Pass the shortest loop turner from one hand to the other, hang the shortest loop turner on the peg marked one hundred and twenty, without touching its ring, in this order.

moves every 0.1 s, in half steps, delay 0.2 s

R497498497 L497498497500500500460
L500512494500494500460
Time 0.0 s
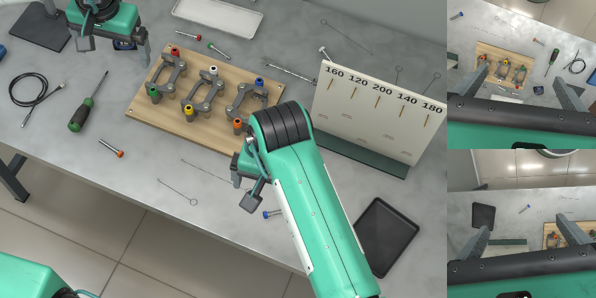C563 R510732349500600500405500530110e533686259 L441716410500600501405500530110e348675404

L505534491500484500460
L510562485500474500500
L516588479500466500500
L521602476500464500500
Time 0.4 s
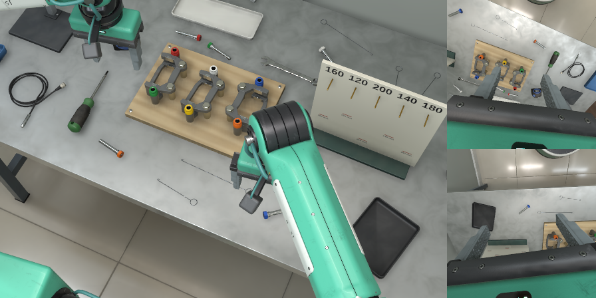C563 R510732349500600500405500530110e533686259 L442721409500600501403500523060e348676405

L522608474500462500500e527534508
L522606474500462500500e530532505
L521606473501462498500e533536505
L521604473501464498500e534540504
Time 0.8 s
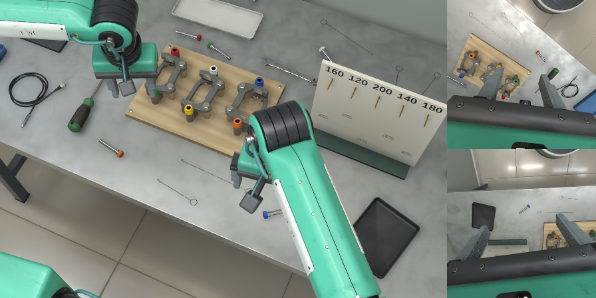C563 R510732349500600500405500530110e533686259 L447745404499600501400499493060e354684407

L520604475498462499500e537542503
L521604476498462499500
L521606476500462500500
L521606476500464500500
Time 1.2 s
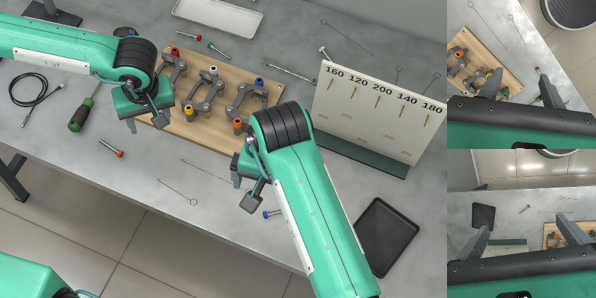C563 R510731349500600500405500530110e533686259 L452765400499600500405499469060e359690408

L521606476501462498500
L518606476501462498500
L517606478501464498500e545556489
L516606479500464500500e542556486
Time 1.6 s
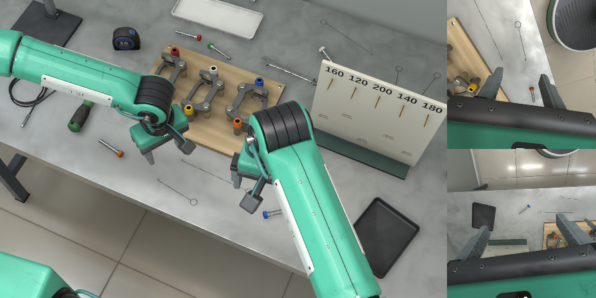C563 R510732349500600500405500530110e533686259 L457791395499600500419500442060e370704407

L515608483500462500500e540560485
L509592489501466498500
L502566494501470498500e515548495
L498536496501480498500e502538501
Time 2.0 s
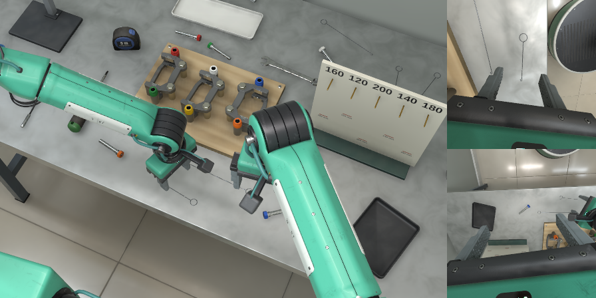C563 R510732349500600500405500530110e533686259 L461813392499600500437500422060e379715404

Le502524501
hold
hold
hold
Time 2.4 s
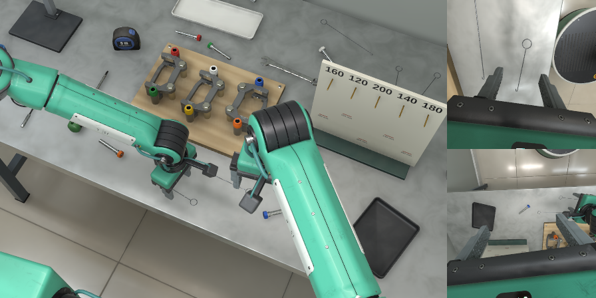C563 R510732349500600500405500530110e533686259 L461818391500600500444500417060e379720404

hold
L496498499
L496496499
L496496499
hold
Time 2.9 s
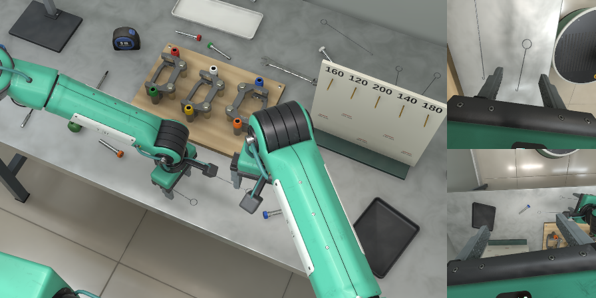C563 R510732349500600500405500530110e533686259 L461818391500600500444500417060e379720404

hold
L496500499500500500460
L488506505500500500460
L478516510498500499468
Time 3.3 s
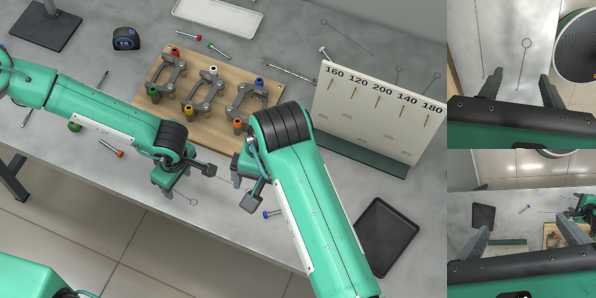C563 R510732349500600500405500530110e533686259 L461818391500600500444500417048e378720404

L467532516
L464542519
L474540514
L486530507500500500492
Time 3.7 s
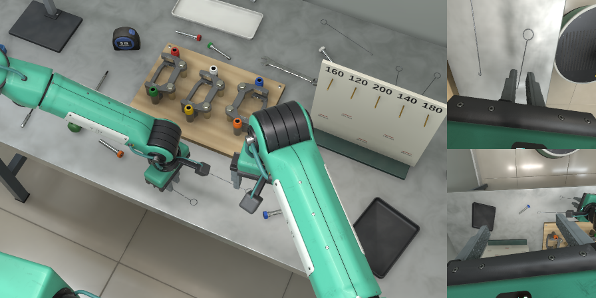C563 R510732349500600500405500530110e533686259 L456823394500600500444500417016e376721406

L494520500
L496514499
hold
hold
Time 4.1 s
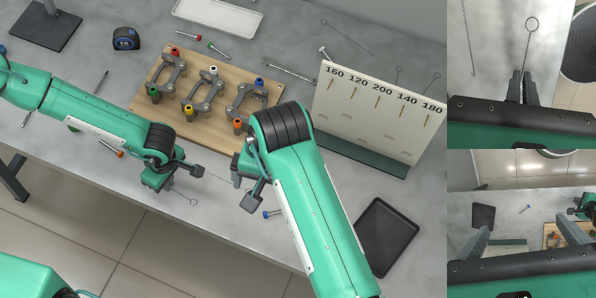C563 R510732349500600500405500530110e533686259 L454829395500600500444500417005e374726407

R497498500
hold
L497502500499500502497
hold
hold
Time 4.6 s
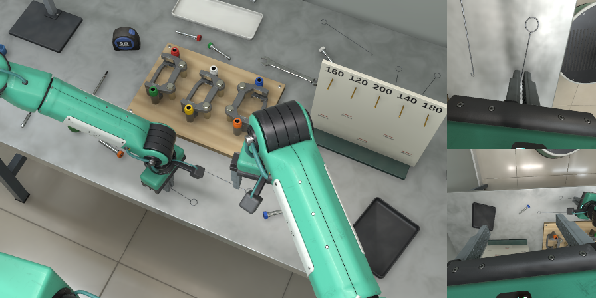C563 R510732349500600500405500530110e533686259 L454829395500600500444500417004e374726407

hold
hold
hold
hold
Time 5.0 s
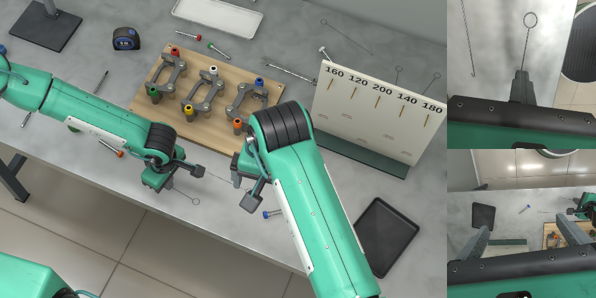C563 R510732349500600500405500530110e533686259 L454829396500600499444499417000e374726407

hold
hold
hold
hold
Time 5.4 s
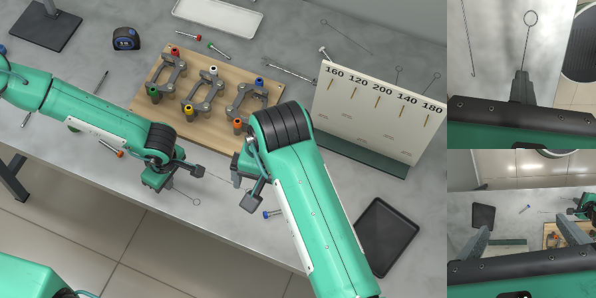C563 R510732349500600500405500530110e533686259 L454829396500600499444499417000e374726407

hold
hold
hold
hold
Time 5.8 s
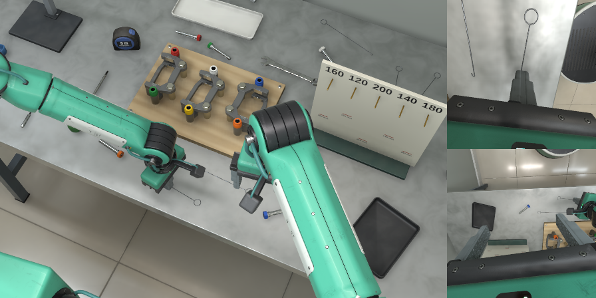C563 R510732349500600500405500530110e533686259 L454829396500600499444499417000e374726407

hold
hold
hold
hold
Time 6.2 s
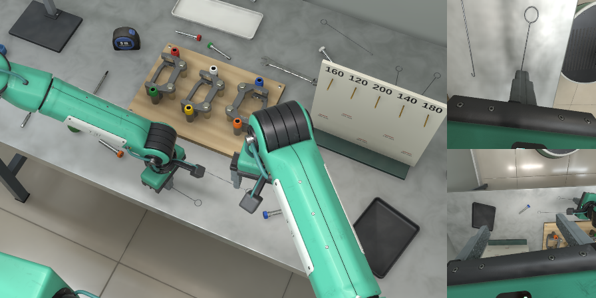C563 R510732349500600500405500530110e533686259 L454829396500600499444499417000e374726407

hold
hold
hold
hold
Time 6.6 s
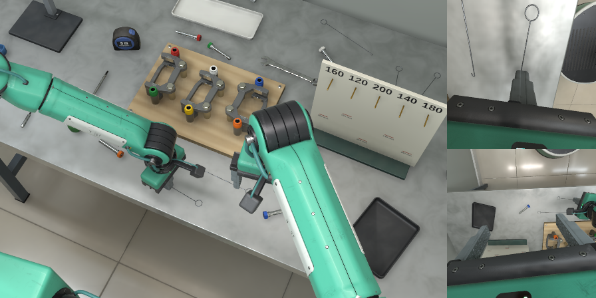C563 R510732349500600500405500530110e533686259 L454829396500600499444499417000e374726407

hold
hold
hold
hold
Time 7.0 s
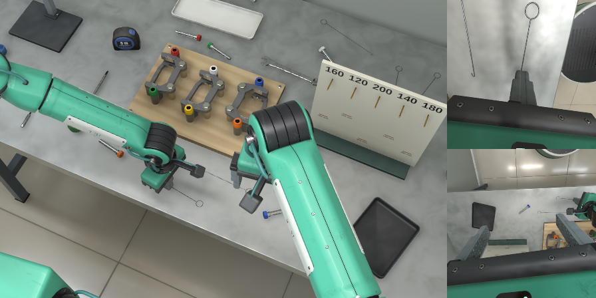C563 R510732349500600500405500530110e533686259 L454829396500600499444499417000e374726407

hold
hold
hold
hold
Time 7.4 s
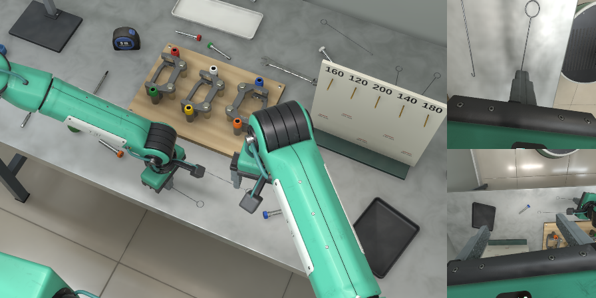C563 R510732349500600500405500530110e533686259 L454829396500600499444499417000e374726407

hold
hold
hold
L497494497
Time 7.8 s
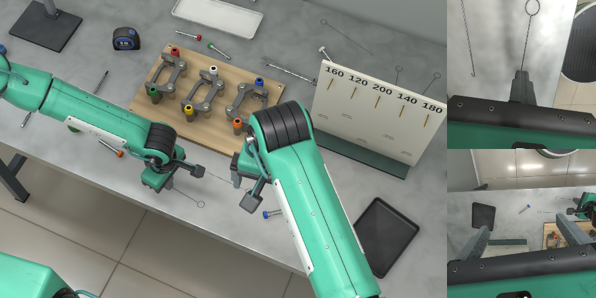C563 R510732349500600500405500530110e533686259 L454829396500600499444499417000e374726407

L497486497500500500530
L497480497
L497478497
hold
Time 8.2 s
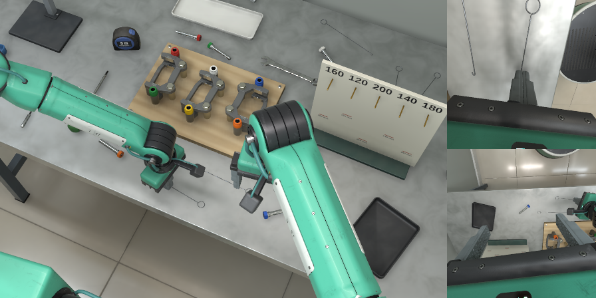C563 R510732349500600500405500530110e533686259 L454827395500600499444499417021e374725407

hold
L498498499
hold
hold
hold
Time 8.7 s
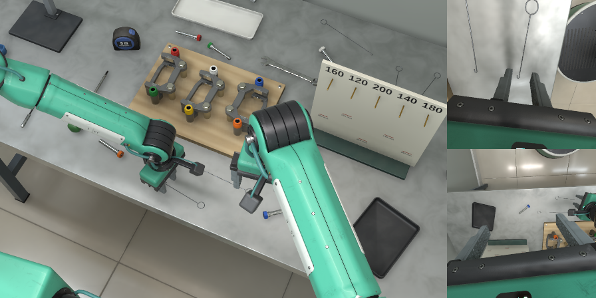C563 R510732349500600500405500530110e533686259 L454825395500600499444499417030e373724408

L508500494501498498486
L518504489
L519508487
L515512489
L508514494e507532495
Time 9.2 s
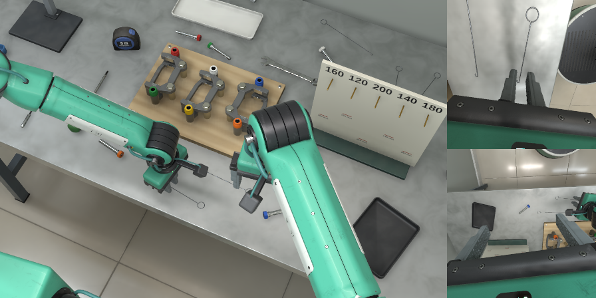C563 R510732349500600500405500530110e533686259 L457826394500600500445500417016e376725406

L500514497e500536500
L496510499500498500500
hold
hold
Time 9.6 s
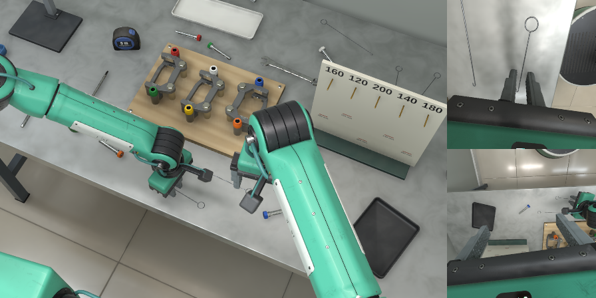C563 R510732349500600500405500530110e533686259 L458829393500600500445500417016e376730406

L497502500500500500492
hold
hold
hold
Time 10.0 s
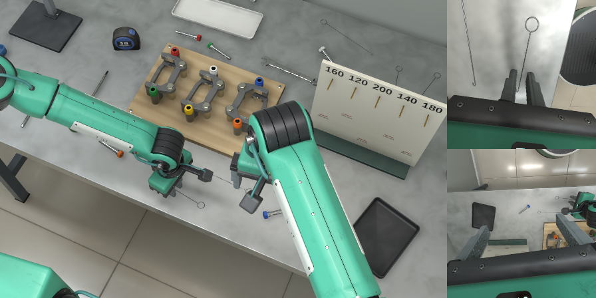C563 R510732349500600500405500530110e533686259 L458829393500600500445500417007e376730406

hold
hold
L497504497
L497506497500500500497
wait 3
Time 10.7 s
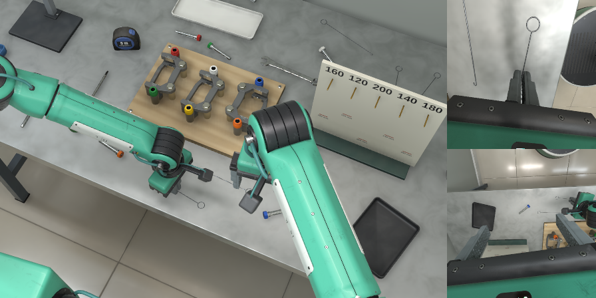C563 R510732349500600500405500530110e533686259 L458829393500600501445501417001e377730406

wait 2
R496502502499506507460 L495498496
R495508503497514516460 L495488496
R495516506493522523460 L498474499
R493518508492524527460 L500462500498500499500
